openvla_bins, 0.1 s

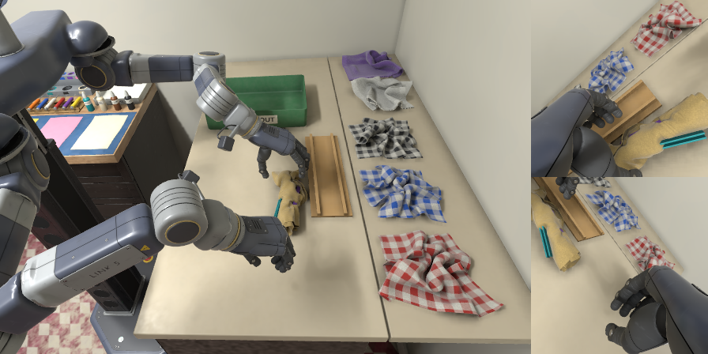R -1 149 613, 7 71 70, 92 -31 23, 17, tips 15 31 124, 21 63 125, 4 62 126, -13 63 122, -28 64 109. L 44 -10 800, 17 71 68, -98 5 19, 73, tips 15 -3 124, 21 -90 125, 4 -90 125, -13 -91 122, -28 -93 108. Base. Camera 641, -7 -72 -70

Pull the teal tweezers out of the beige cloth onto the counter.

128 128 128 128 128 128 45 128 128 128 128 128 128 128 128 128 128 128 128 128 128 128 124 120 131 128 130 131 193 128 128 128 128 128 128 128 128 128 128 128 128 128 128 128 128 128 128
